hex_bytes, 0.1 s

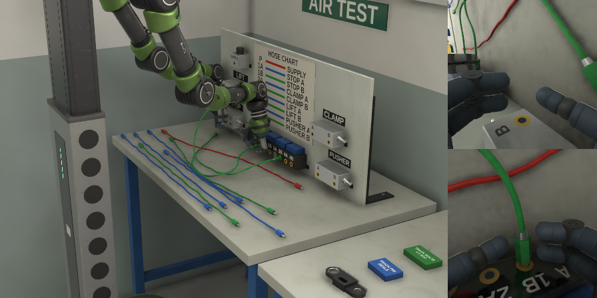R 102 891 2375, -16 91 37, -53 -40 75, 24, tips 0 -21 130, 12 20 130, -12 20 131. L -15 866 2580, 24 57 -79, -15 82 55, 24, tips 0 21 129, 12 -20 131, -12 -20 131. Base. Camera 1776, 0 35 94, 100 1 0

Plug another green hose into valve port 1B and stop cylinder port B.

800800800800800800D9B8008377FF8007C97FE8007BC7FF800800800800800800CF2800800800800800800800800800800800800
